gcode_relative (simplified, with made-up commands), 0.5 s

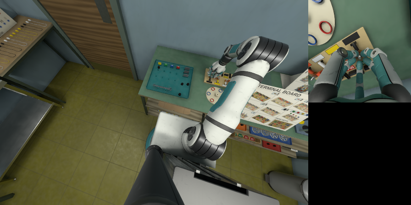R 679 -133 54, 0 0 -100, 100 10 0, 19, tips 0 -18 146, 17 -6 147, 10 14 146, -10 14 147, -17 -6 146. Base. Camera -3 202 818, 35 10 -93, 28 -96 0

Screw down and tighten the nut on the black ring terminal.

G91 G1 X0.0 Y0.0 Z0.0 A0.1 B0.1 C56.1 S19.1
